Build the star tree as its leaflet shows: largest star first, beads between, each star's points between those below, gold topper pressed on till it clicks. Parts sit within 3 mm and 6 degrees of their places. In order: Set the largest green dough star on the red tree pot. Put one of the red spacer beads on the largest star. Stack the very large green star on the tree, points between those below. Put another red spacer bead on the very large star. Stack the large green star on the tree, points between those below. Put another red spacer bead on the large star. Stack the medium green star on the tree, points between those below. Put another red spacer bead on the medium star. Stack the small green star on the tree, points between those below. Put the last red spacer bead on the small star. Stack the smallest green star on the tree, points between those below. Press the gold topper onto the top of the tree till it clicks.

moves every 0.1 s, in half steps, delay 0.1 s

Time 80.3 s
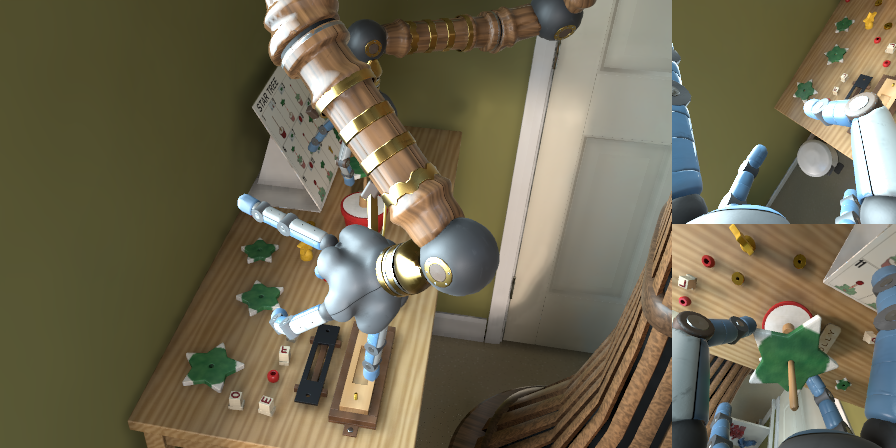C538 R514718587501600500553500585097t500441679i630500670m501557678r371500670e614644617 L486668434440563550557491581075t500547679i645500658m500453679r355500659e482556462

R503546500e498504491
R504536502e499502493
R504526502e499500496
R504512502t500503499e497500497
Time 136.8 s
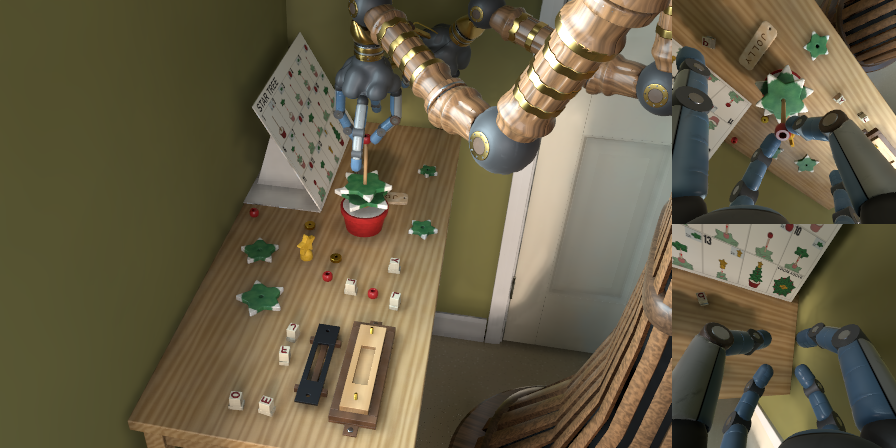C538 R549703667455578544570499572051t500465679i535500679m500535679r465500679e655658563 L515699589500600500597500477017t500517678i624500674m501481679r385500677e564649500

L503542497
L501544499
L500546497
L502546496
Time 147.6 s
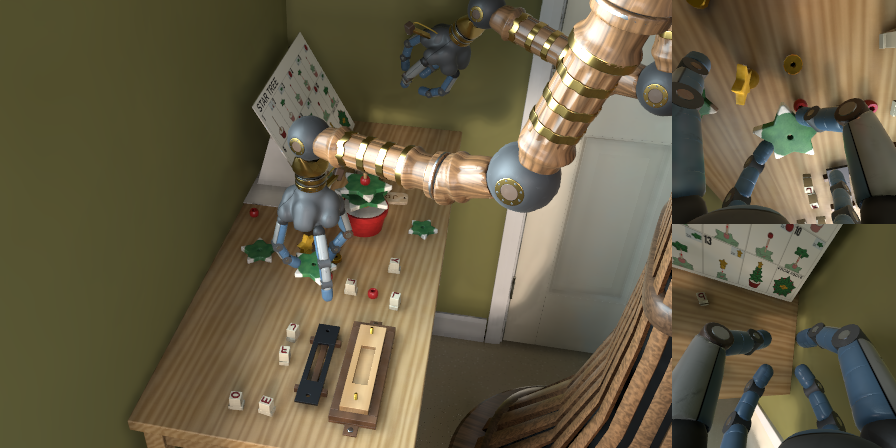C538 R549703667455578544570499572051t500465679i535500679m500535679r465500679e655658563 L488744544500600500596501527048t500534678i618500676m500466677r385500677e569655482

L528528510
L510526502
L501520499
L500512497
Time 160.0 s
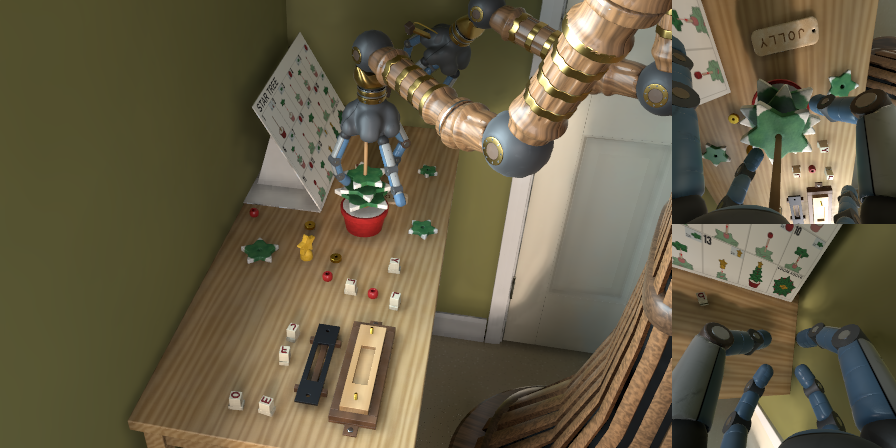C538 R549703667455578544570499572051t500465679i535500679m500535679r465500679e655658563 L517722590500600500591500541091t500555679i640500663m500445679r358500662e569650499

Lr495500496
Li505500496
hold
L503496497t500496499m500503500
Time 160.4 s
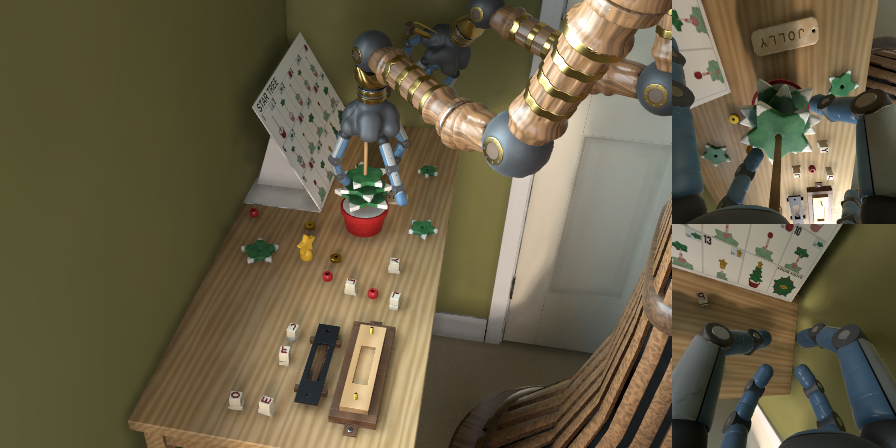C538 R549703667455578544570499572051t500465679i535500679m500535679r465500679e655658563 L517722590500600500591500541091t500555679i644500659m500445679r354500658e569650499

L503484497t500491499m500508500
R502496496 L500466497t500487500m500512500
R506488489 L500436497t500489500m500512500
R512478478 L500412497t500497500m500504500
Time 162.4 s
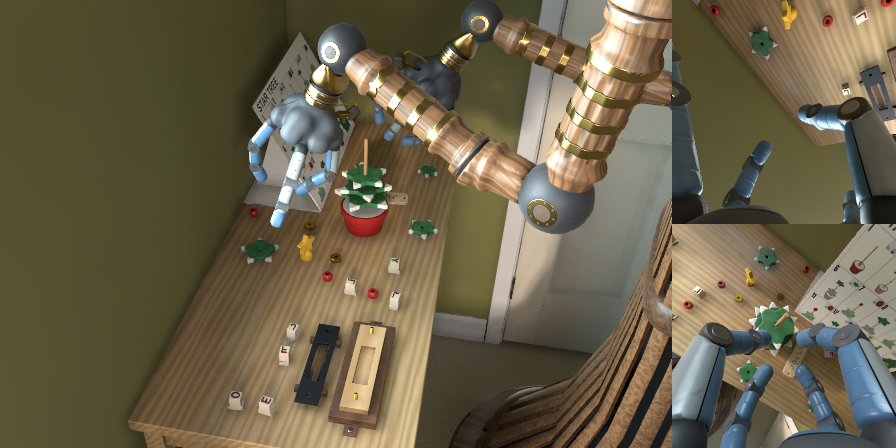C538 R528697587445583497528522593051t500465679i535500679m500535679r465500679e663657554 L470691531457590503590543490056t500538679i645500659m500462679r354500658e581658471

R455526411490480501500 L437512415497520521500
R453528415490482501500 L435516413496522522500
R452532417489482502500 L437520415496522522500
R451538418489480502500 L439524415496522520500
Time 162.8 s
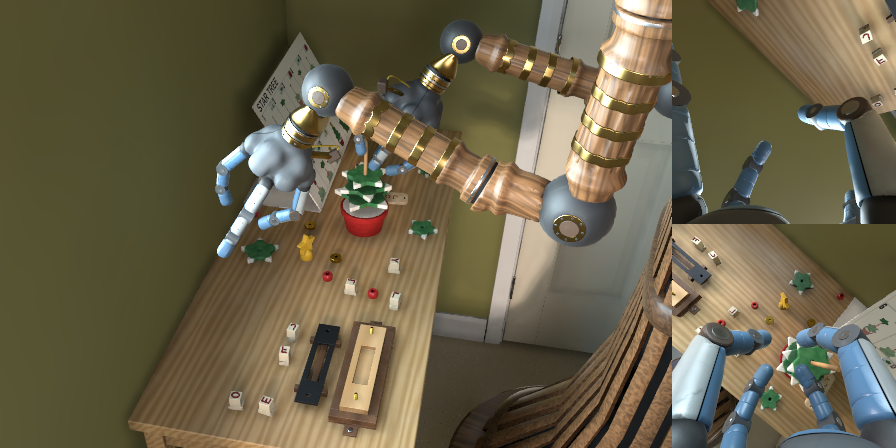C538 R517704567446583483515529594051t500465679i535500679m500535679r465500679e657658559 L455694512446583509580555475056t500538679i645500659m500462679r354500658e586659466

R450542424489480502500 L442530420496520520500
R450548427489482502500 L448538431498516518500
R450554432489482502500 L468536453499510511500
R449560441490482501500 L487528477
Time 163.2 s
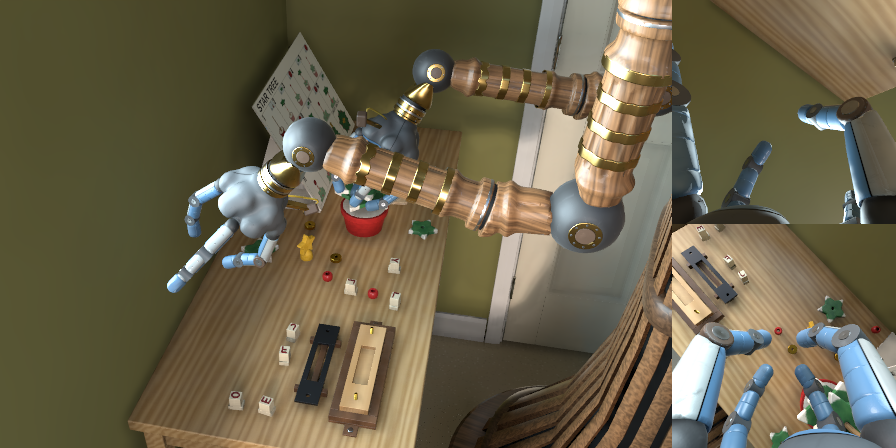C538 R506715550449581469502537593051t500465679i535500679m500535679r465500679e646659566 L443701498438577514570562464056t500538679i645500659m500462679r354500658e588659464

R449570452490480501500 L496516493500500503500
R449578465489482502500
R456580481489486502500
R463576495493488501500
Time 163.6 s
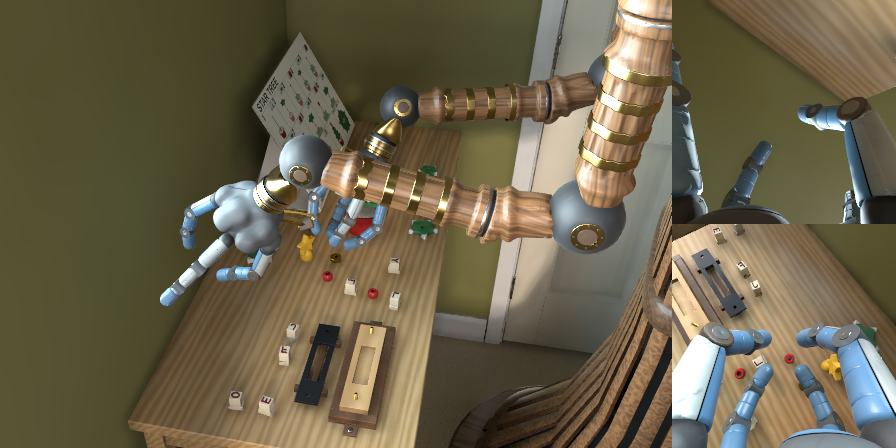C538 R496730541454578458490543590051t500465679i535500679m500535679r465500679e634659572 L442704497438577514569563464056t500538679i645500659m500462679r354500658e588659463

R476558506496494501500
R488536508
R498516507499500501500
hold
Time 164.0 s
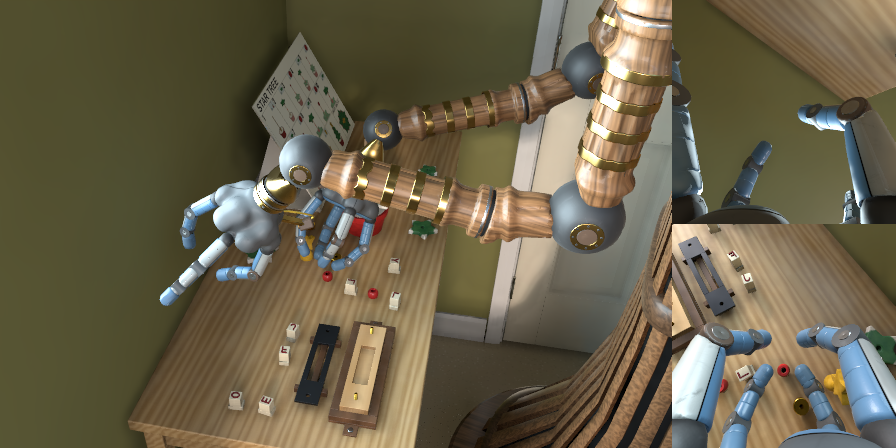C538 R491741541456577454487545588051t500465679i535500679m500535679r465500679e622656577 L442704497438577514569563464056t500538679i645500659m500462679r354500658e588659463

hold
hold
hold
hold
R501498501 L503498503
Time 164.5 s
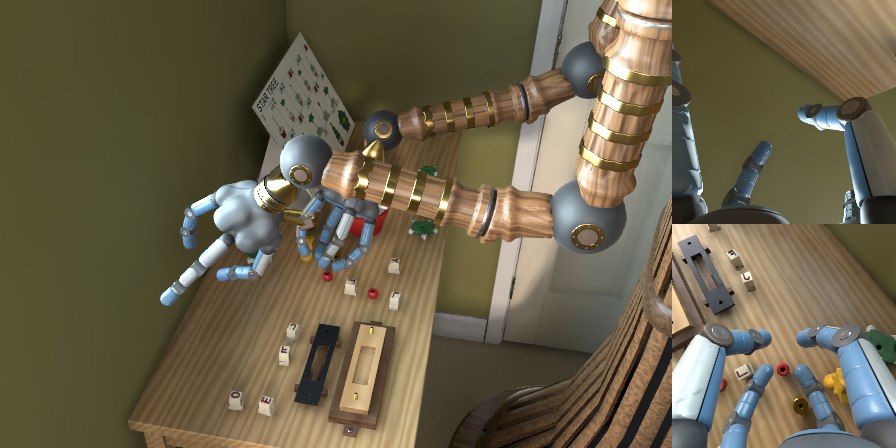C538 R491741542456577454487545588051t500465679i535500679m500535679r465500679e622656578 L442704497438577514569563464056t500538679i645500659m500462679r354500658e588659463

L504498504
hold
R501498501
hold
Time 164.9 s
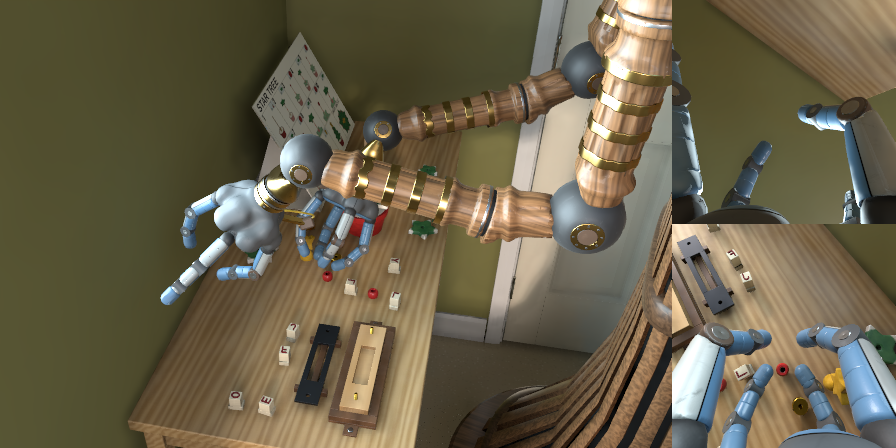C538 R491741542456577454487545588051t500465679i535500679m500535679r465500679e622656578 L443704497438577514569563464056t500538679i645500659m500462679r354500658e588659463

hold
R503508500
R506518500
R506530500
R504536502
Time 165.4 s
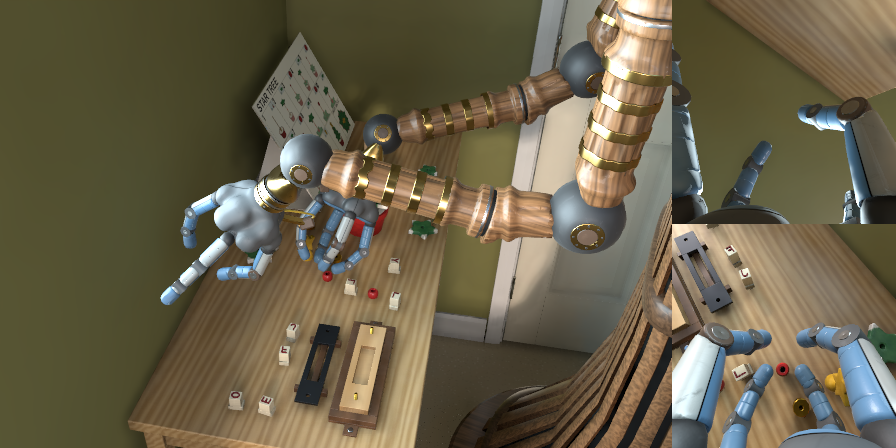C538 R491744542456577454487545588051t500465679i535500679m500535679r465500679e622656578 L443704497438577514569563464056t500538679i645500659m500462679r354500658e588659463

R503532500
R503520500
R503508500
hold
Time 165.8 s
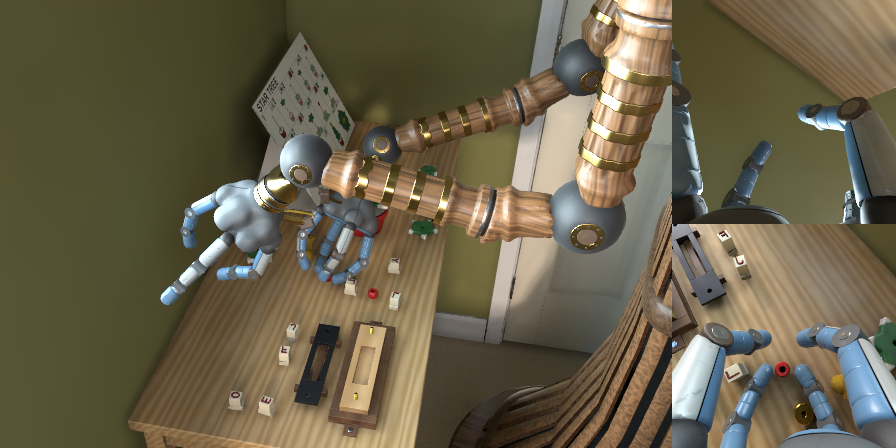C538 R491750542456577454487545588051t500465679i535500679m500535679r465500679e619656579 L442704497438577514569563464056t500538679i645500659m500462679r354500658e588659463

hold
hold
R504500499t500506500i494500500m500495500r505500500
Rt500511500i489500500m500489500r511500500
R504500499t500502499i496500499m500496499r504500499
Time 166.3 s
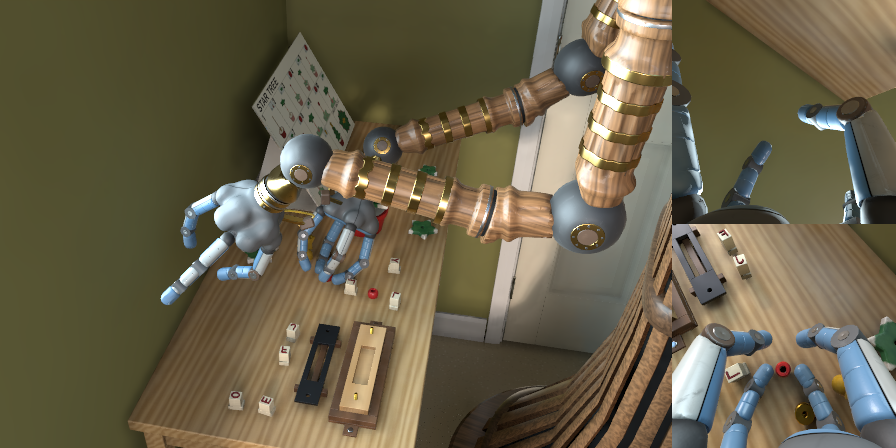C538 R492751541456577454487545588041t500470679i531500679m500531679r469500679e619656578 L443704497438577514569563464056t500538679i645500659m500462679r354500658e588659463

Rt500505497i491500496m500491496r509500496
R503500500t500504500i496500500m500499500r501500500
R503500500t500503500i497500499m500496499r504500499
Rt500503499i495500498m499493498r507501498
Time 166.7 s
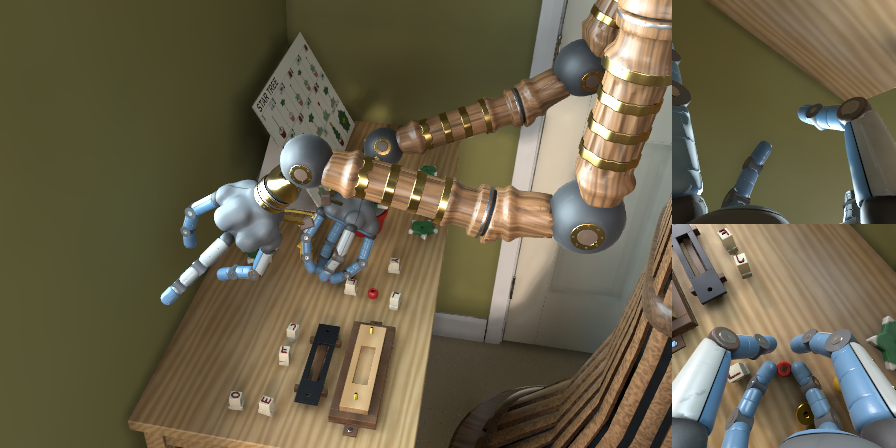C538 R492751541456577454487545588033t500475678i524500678m501527678r473499678e619656578 L443704497438577514569563464056t500538679i645500659m500462679r354500658e588659463

Rt500505497i491500495m499489495r511501495
hold
R503496500m498492496
R503486500
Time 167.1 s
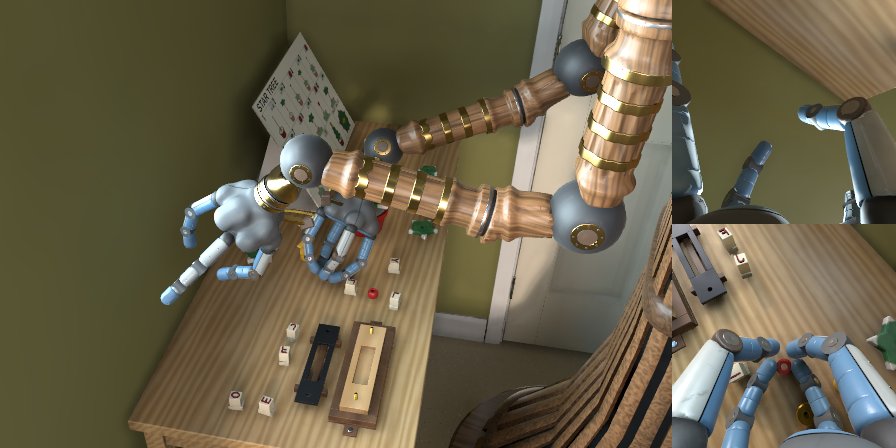C538 R492751541456577454487545588023t500480675i516500673m504523676r478497676e619656578 L443704497438577514569563464056t500538679i645500659m500462679r354500658e588659463

R503470503
R504442504500508500500
R507420505500516500500
R509406510500524500500
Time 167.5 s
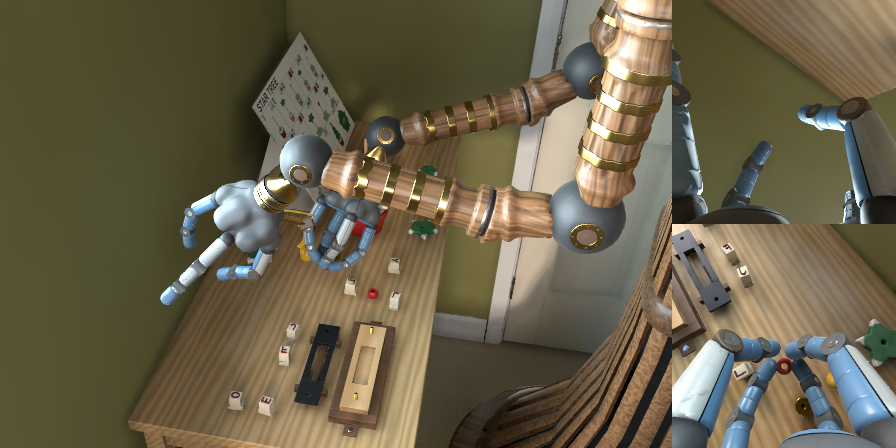C538 R492740542453577456492545589023t500480675i516500673m504523676r478497676e626657576 L442704497438577514569563464056t500538679i645500659m500462679r354500658e588659463

R513402518500530500500
R517402528500534500500
R519404536500534500500
R520408544501534501500
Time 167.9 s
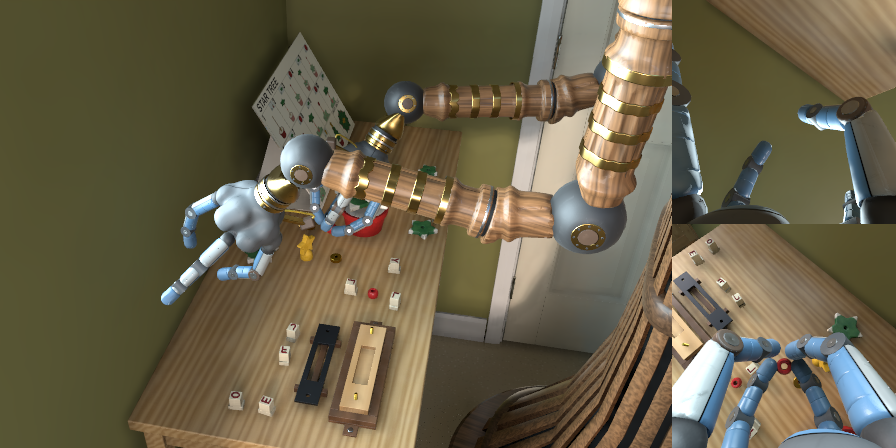C538 R495718548444577469513545588023t500480675i516500673m504523676r478497676e639659570 L443704497438577515569563464056t500538679i645500659m500462679r354500658e588659463

R524414548501534501500
R527418554499534501500
R531422561500534500500
R532428568500534500500
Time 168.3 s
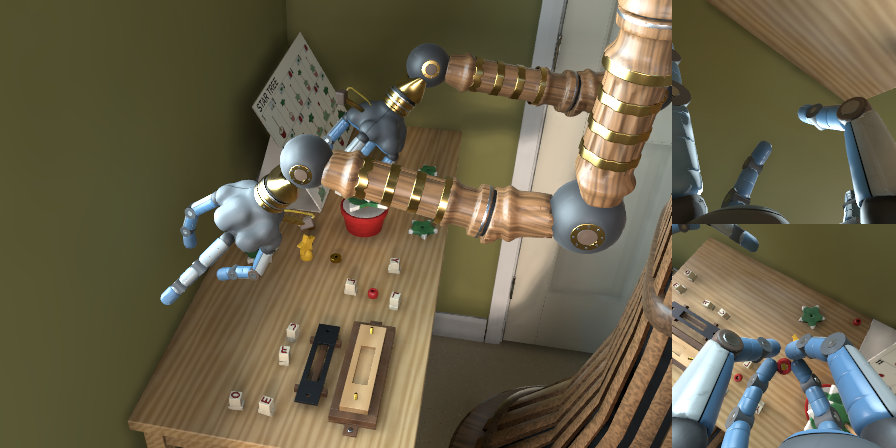C538 R500702559438576482532546583023t500480675i516500673m504523676r478497676e646659566 L443704497438577514569563464056t500538679i645500659m500462679r354500658e588659463

R533434573500534500500
R536444576500534500500
R537452580500534500500
R538468581501532499500
